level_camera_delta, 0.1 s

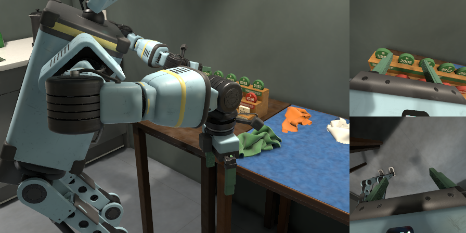R 88 485 710, 0 100 0, 27 0 -96, 110. L 112 510 1666, 67 31 68, 71 -1 -70, 77. Base. Camera 1442, -2 42 91, 100 4 0

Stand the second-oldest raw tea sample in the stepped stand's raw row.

R500500500 L485460484500500500505 B500500500
